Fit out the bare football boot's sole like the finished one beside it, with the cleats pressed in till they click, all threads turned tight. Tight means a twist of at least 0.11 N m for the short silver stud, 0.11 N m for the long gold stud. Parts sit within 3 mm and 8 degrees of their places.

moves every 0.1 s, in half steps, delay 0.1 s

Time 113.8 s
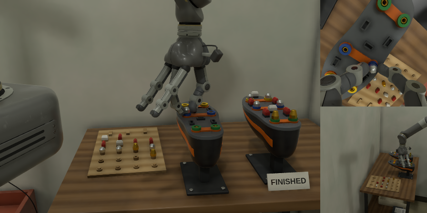C518 R516562446495600496422494438014t500479677i530621660m500517679r470621660e502434370

Rt500506498i500499500r500500499
Ri500498501m500496498r500499501
R500500500500520500500i500499501r500499501
R500500500500548500500i500501499
R500500500500574500500i500502498r500499500e493492500
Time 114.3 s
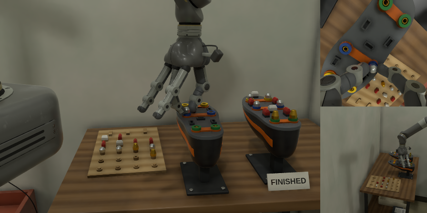C518 R516562446495600496415494447013t500480676i530615665m500516678r470618663e502434371

R497500499500592500500
R500500500500600500500i500497502r500499501
R500500500500602500500i500495503r500495504
R498500501500602500500
R500498500502602499500i500496502r500499501
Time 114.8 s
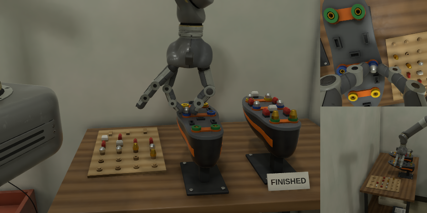C518 R516562446494600502406494534013t500480676i530613666m500517678r470615666e496429373

R500500500502602499500
R500500500500602500500
R500500500500602500500m500494498r500502498
R500500500500602500500
R500498500500602500500
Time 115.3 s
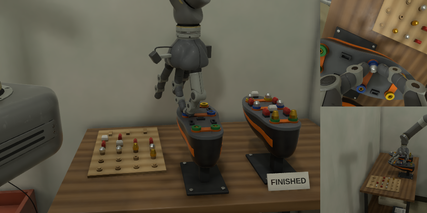C518 R515562446499600506476494597013t500480676i530610667m500517678r470614666e486424377

R501500502500604500500
R500500500500602500500
R502500499499602498500
R502500499499602498500
R502500499500604500500
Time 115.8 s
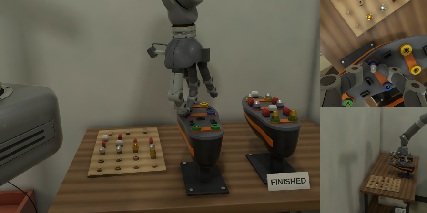C518 R516562446504600504568494573013t500480676i530610667m500516678r470612668e475422385

R502500499502606499500
R502500499499608498500e466504529
R500500500499608498500
R502500499500608500500
R501500497500608500500
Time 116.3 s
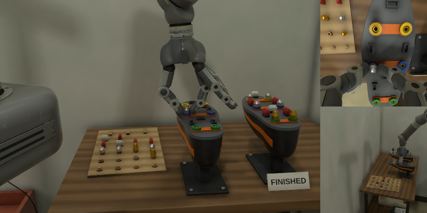C518 R516562446506600498598493479013t500480676i530610667m500516678r470612668e465424394

R499500498500606500500
R500500500499606498500
R501500497499608498500
R499500498500608500500
R500500500500606500500
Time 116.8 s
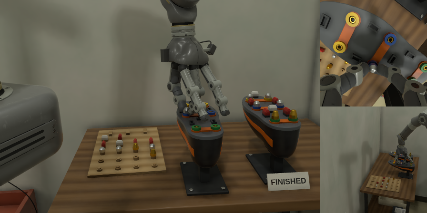C518 R516562446501600494522493403013t500479676i530610667m500516678r470612668e458428402

R501500497500606500500e482516522
R499500498500608500500
R499500498500604500500
R500500500499588498500
R500500500499568498500
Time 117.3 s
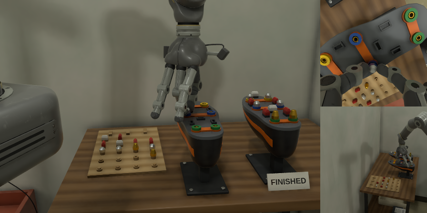C518 R516562446496600495437494423013t500479676i530610667m500516678r470612668e452433408

R500500500500538500500
hold
hold
hold
hold
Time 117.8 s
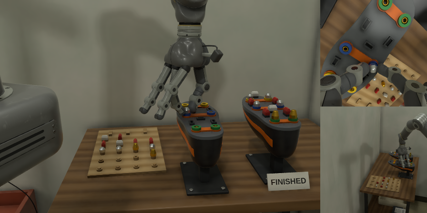C518 R516562446495600496420494440013t500480676i530610667m500516678r470612668e450434409

hold
hold
hold
hold
hold
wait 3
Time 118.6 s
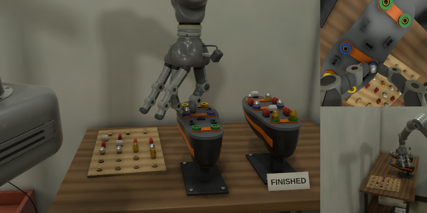C518 R516562446495600496421494440013t500480676i530610667m500516678r470612668e451434409

hold
Rt500502499m500498499r500503498
Rt500501500m500499500r500501500
R500498500t500498500m500501500
Rt500497500m500503500
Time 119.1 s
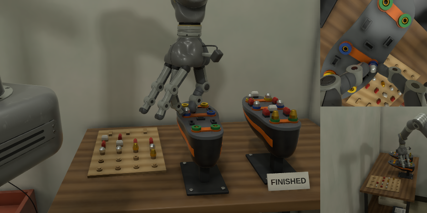C518 R516562446495600496421494440015t500479676i530610667m500517678r470612667e451434409

Rt500497500m500503500
hold
Rt500499500i500507496m500502500r500505496
Ri500509494r500509493
R499498498500486500500i500510493r500510492
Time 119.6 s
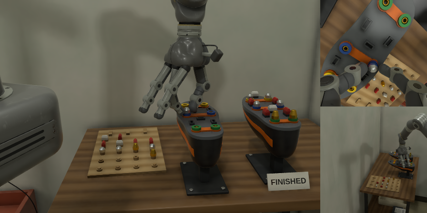C518 R516562446495600496421494440021t500476676i530616664m500520678r470616664e451433409

R499496498500458500500i500508494r500507494
R500496500500430500500r500504496
R501498502500408500500i500503497r500503498
R500498500500398500500e527480475
R500500500500394500500
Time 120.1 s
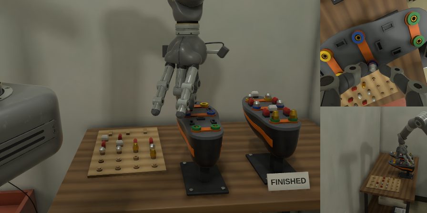C518 R515561446499600493478493403021t500476676i530624658m500521678r470624657e455430404

R502498499500392500500
R500500500500392500500
R500500500500394500500
R499500498500394500500
R500498500500394500500
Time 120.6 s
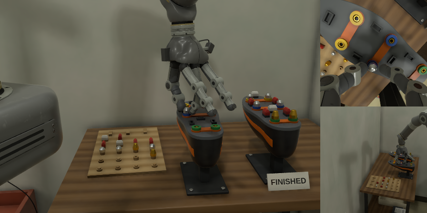C518 R516561446505600496573493432021t500476676i530624657m500521678r470625657e461425397

R500500500498394501500
R500500500498392501500
R500500500500392500500
R499498498501394502500
R499498498501394502500t500501500
